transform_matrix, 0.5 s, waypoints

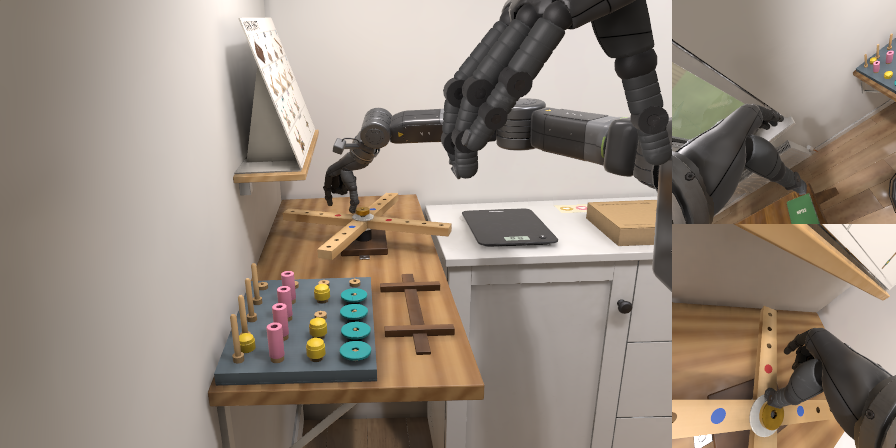R 591 -626 97, 2 1 -100, 75 -66 1, 43, tips 19 8 124, 15 89 126, 6 44 74, -10 40 66, -21 39 60. L 368 328 442, 0 0 -100, -100 0 0, 96, tips 15 12 123, 21 -106 124, 4 -106 125, -13 -107 122, -28 -104 102. Base. Camera 472 685 526, 10 -93 -34, -100 -8 -5
right matrix: 0.657 0.754 0.017 0.591 0.754 -0.657 0.010 -0.626 0.019 0.006 -1.000 0.097; gripper: 0.043; thumb: 0.019 0.008 0.124; index: 0.015 0.089 0.126; middle: 0.006 0.044 0.074; ring: -0.010 0.040 0.066; little: -0.021 0.039 0.060
left matrix: 0.001 -1.000 -0.003 0.368 -1.000 -0.001 0.002 0.328 -0.002 0.003 -1.000 0.442; gripper: 0.096; thumb: 0.015 0.012 0.123; index: 0.021 -0.106 0.124; middle: 0.004 -0.106 0.125; ring: -0.013 -0.107 0.122; little: -0.028 -0.104 0.102
base: 0.000 0.000 0.000

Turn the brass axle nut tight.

right matrix: 0.583 0.813 0.006 0.572 0.813 -0.583 0.009 -0.614 0.011 -0.001 -1.000 0.119; gripper: 0.028; thumb: 0.015 0.018 0.124; index: 0.015 0.076 0.126
left matrix: 0.002 -1.000 -0.001 0.366 -1.000 -0.002 -0.002 0.328 0.002 0.001 -1.000 0.443
base: 0.000 0.000 -0.001
